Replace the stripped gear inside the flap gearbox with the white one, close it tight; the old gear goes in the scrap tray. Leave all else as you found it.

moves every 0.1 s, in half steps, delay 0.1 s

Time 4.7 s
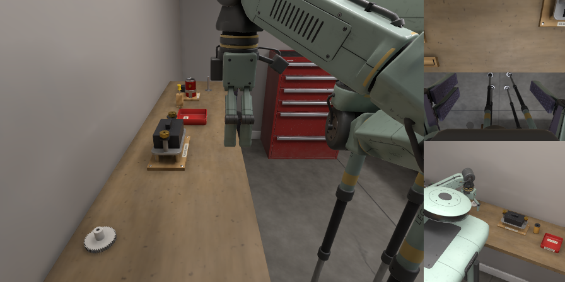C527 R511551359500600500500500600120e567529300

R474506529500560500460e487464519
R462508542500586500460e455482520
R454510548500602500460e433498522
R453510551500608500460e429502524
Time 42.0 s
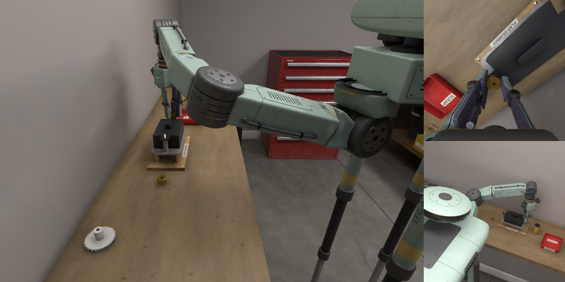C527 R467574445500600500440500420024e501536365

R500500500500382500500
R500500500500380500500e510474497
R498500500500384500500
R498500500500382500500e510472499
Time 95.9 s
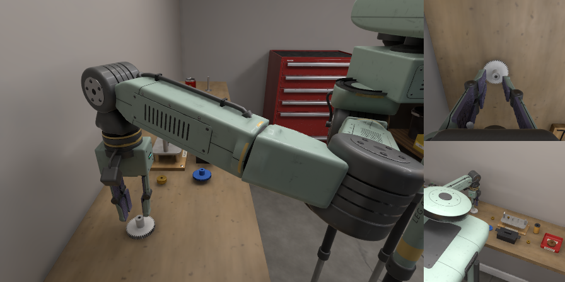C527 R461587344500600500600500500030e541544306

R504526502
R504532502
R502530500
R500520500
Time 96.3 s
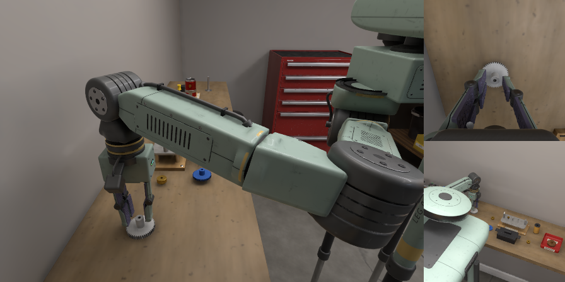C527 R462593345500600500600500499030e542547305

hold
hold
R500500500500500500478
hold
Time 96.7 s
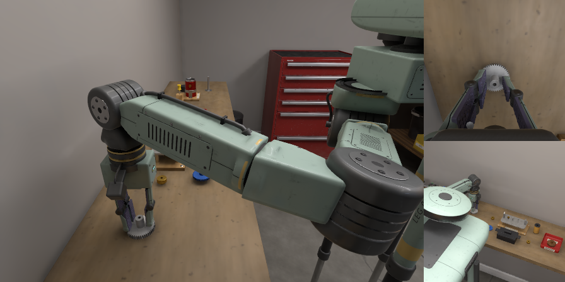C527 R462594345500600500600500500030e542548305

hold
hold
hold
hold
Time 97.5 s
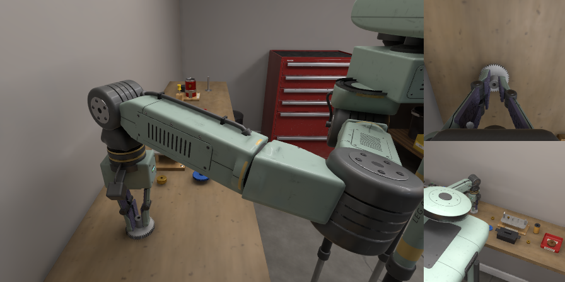C527 R462595345500600500600500500014e542548305

R501468512
R501438528e491464513
R503436558e481458521
R504448584e468464530
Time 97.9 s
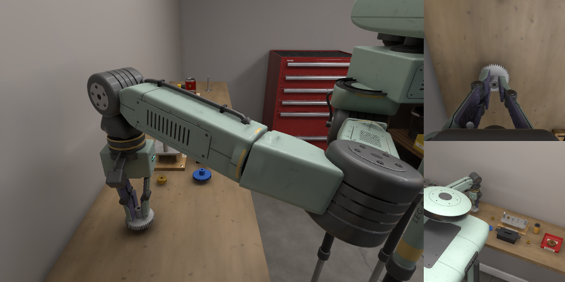C527 R462588348500600500600500500014e541544307

R505452598e460468536
R505452600e458468540
R505454598e460468542
R505454596e460468546
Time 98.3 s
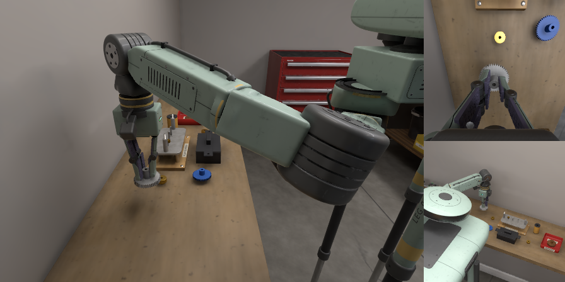C527 R463577368500600500600500499014e533536314

R505454600e459468552
R505458600e459470556
R505466602e459472560
R506478606e459480562
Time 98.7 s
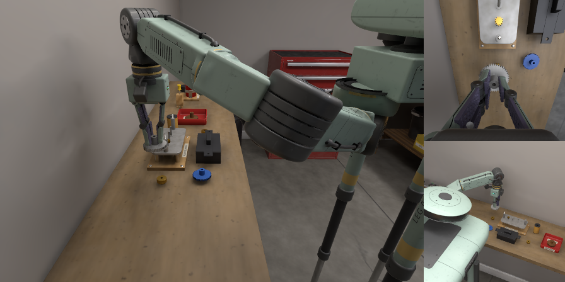C527 R464567390500600500600500499014e523529326

R506492606e459484566
R506500606e462488568
R506508610e462494572
R506516606e464500570
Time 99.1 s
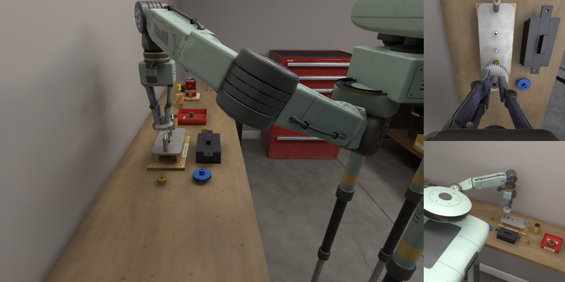C527 R466564413500600500600500500014e514525341

R504532582e471508554
R503542552
R501530524
R500510506
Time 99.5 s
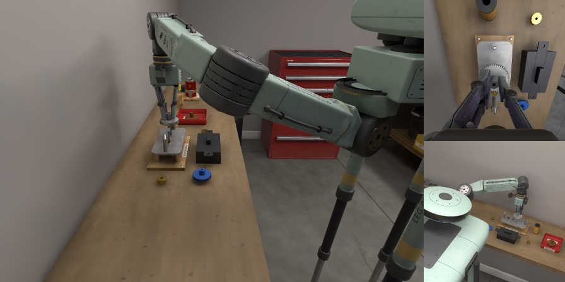C527 R467570431500600499600500500014e508527353

hold
R500500498
hold
hold
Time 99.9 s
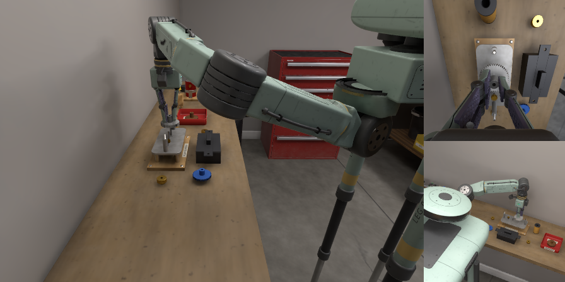C527 R467572432500600500600500500014e507527353

R500504500
R500510500
R502514500
R502514500
R500514500
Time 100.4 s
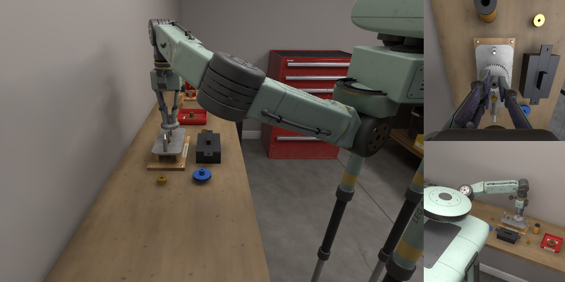C527 R467574432500600500600500500014e507528352

R500512500
R500508500
hold
hold
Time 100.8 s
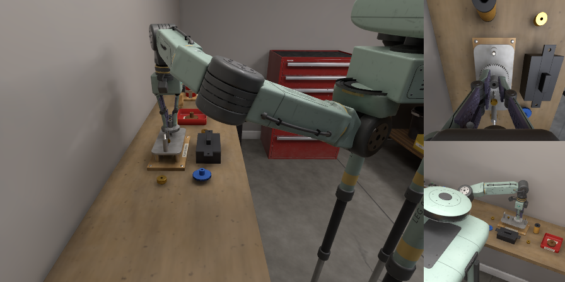C527 R467576432500600500600500499014e507530352

hold
R500510500
R500520500
R500526500e500506496
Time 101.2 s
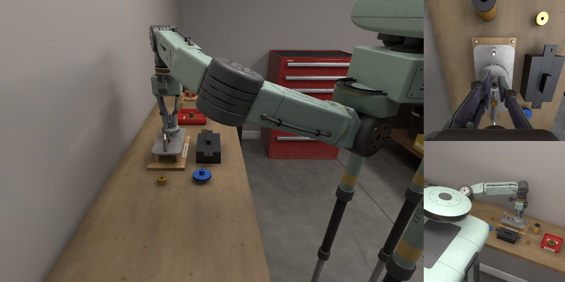C527 R467578432500600500600500500014e507530352

R500524500
R500514500
hold
hold
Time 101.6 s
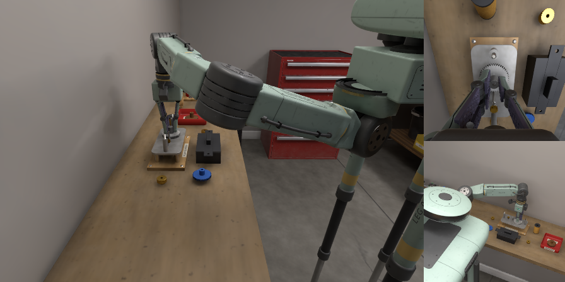C527 R467581432500600500600500499014e506532351

R500502500500500500516
hold
hold
hold
hold
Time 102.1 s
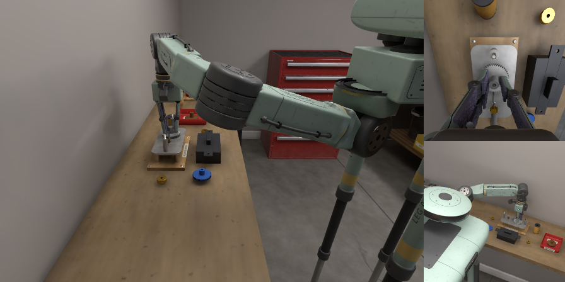C527 R467582432500600500600500499026e506532351

hold
hold
hold
R500474500
R502448496
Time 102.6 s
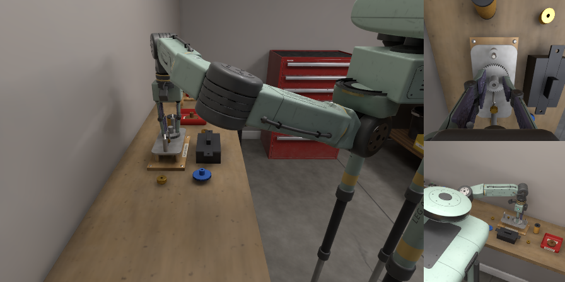C527 R467581432500600500600500499031e506532351

R513442479
R526450457e528472462
R541464434e541476438
R550480421e546490423
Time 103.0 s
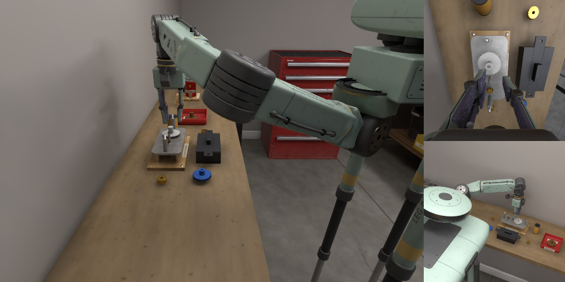C527 R471569425500600500600500499031e510527348

R550502419e548506419
R550518417e550516419
R550534421e552524421
R548544425e552528427
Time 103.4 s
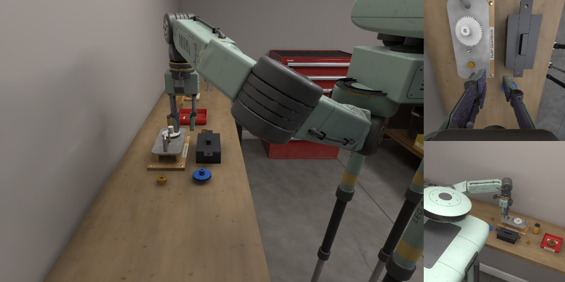C527 R482571407499600500600501500031e521527330

R546548425e554534431
R542550430e557534437
R533554446
R519552471
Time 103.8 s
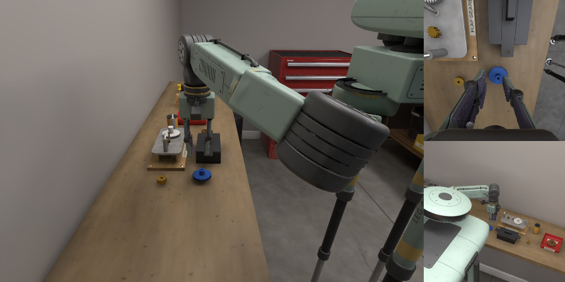C527 R492581392499600500600501500031e533534314

R509534487
hold
R500500500
R500500500
R500502500
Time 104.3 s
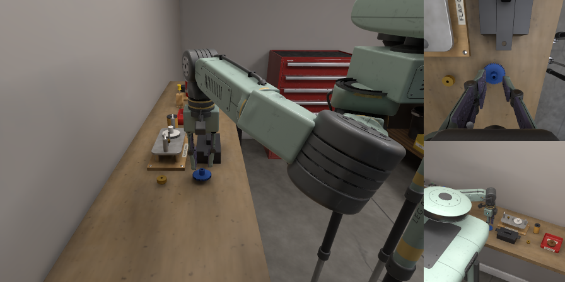C527 R493587389500600500600500499031e536539311

R500512500
R500522500
R498528500
R498526500
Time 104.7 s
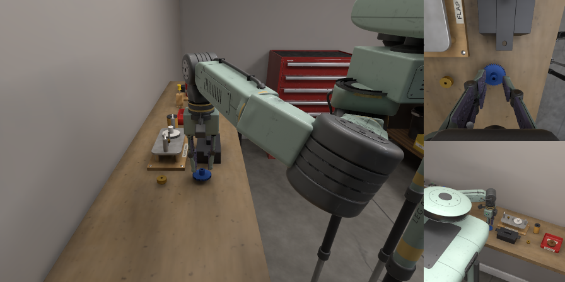C527 R493590389500600500600500499031e536540310

R500514500
R500504500
hold
R500500500500500500478
hold
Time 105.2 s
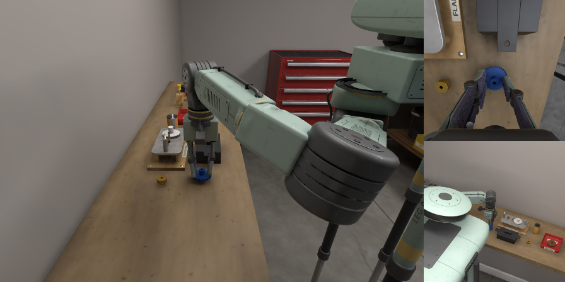C527 R493593389500600500600500500031e536542310

hold
hold
hold
hold
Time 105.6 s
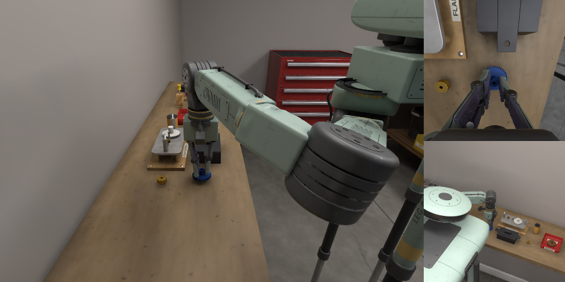C527 R493593389500600500600500500015e536542310

hold
R500500500500500500494
hold
hold
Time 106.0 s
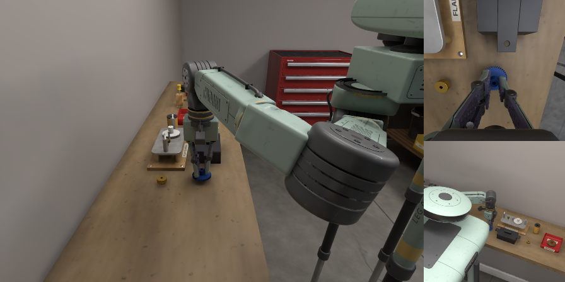C527 R493593389500600500600500500014e536542310

hold
hold
R496468504e500476506
R491434513500502500500
R476422529
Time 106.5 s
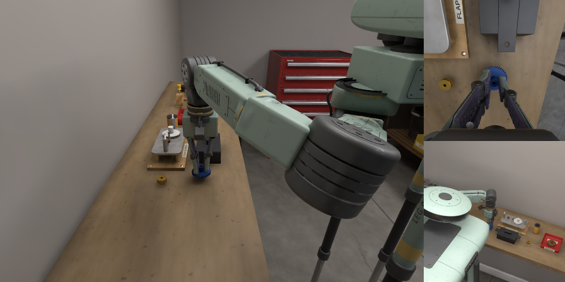C527 R493588390500600500600500499014e536540311

R462426546500504500500
R453428557500504500500e451456561
R451434561500504500500e453454567
R449436565
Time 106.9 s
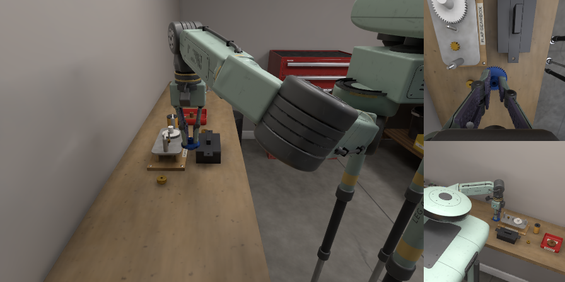C527 R483570402501600500600499496014e525528325

R447448565500502502500
R442476571500504502500
R442504573500504502500e452498575
R453532559e463510554
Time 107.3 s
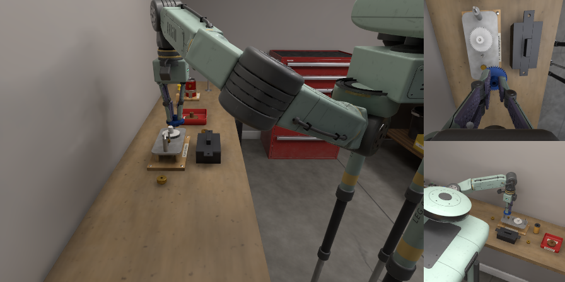C527 R472563415501600500600499494014e517525337

R472546536500502502500e477518527
R487534515
hold
hold
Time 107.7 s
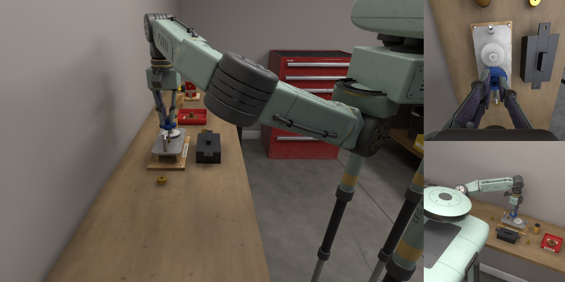C527 R467570422500600500600500493014e511527346

hold
R500508500
R502512500
R502514500
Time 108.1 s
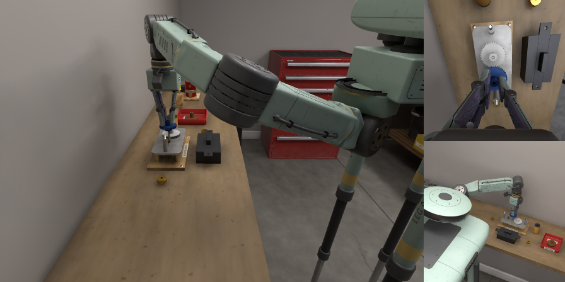C527 R467571422500600500600500493014e511528345

R500514500
R500514500
R500514500
R500508500
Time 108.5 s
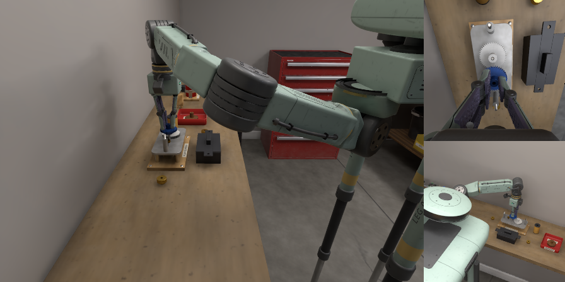C527 R467574422500600500600500493014e510530345

hold
R500500500
hold
R500502500
R500510500
R500520500
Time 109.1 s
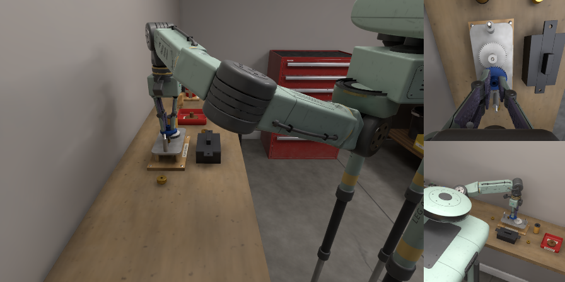C527 R467576422500600500600500493014e510531344

R500526500
R500524500e500506494
R500514500
hold
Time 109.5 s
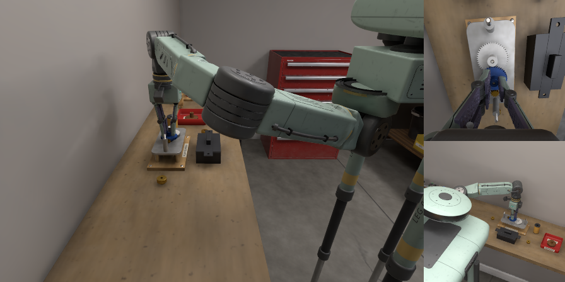C527 R467580422500600499600500493014e509532344

hold
R500502500500500500515
hold
hold
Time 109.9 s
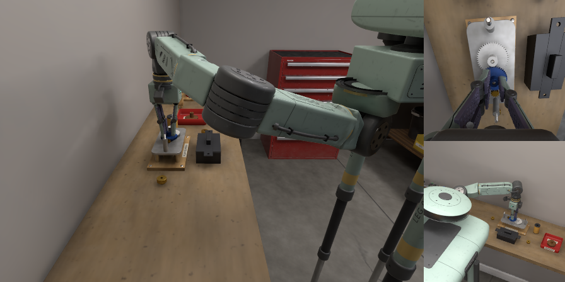C527 R467580422500600500600500493017e510532344

hold
hold
hold
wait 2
R500476500
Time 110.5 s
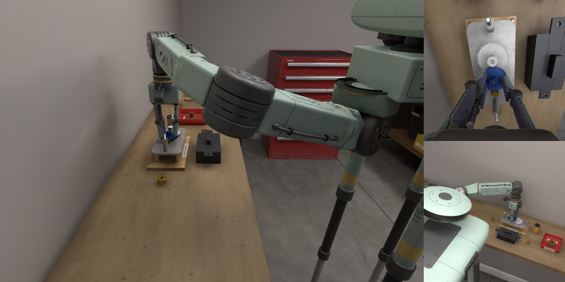C527 R467580422500600500600500493029e510532344

R504454500
R530456504500498500500
R558472505500496500500e519476485
R578494506500496500500e523480477
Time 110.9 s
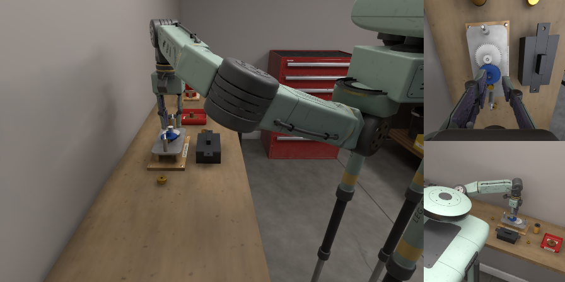C527 R471572423500600500600500494029e511529344

R587508507500496500500e519490477
R591514509500494498500e517492479
R587518509e513494483
R564530507500496498500e507502486
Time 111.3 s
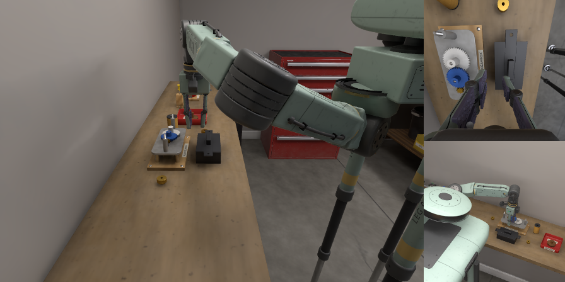C527 R490574424499600500600501498029e515526339

R538538504
R516526501502498498500
R504510500
hold
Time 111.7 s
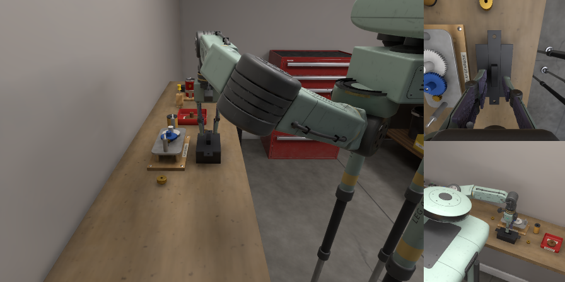C527 R498580425500600500600500499029e516527337

R500500500
R500502500
R500512500
R500524500
R498530500
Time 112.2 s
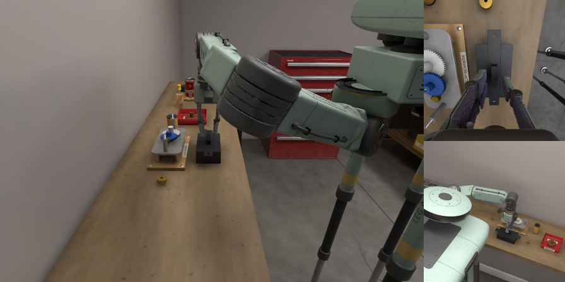C527 R498581425500600500600500499029e516528336

R498528500
R500516500
R500506500
hold
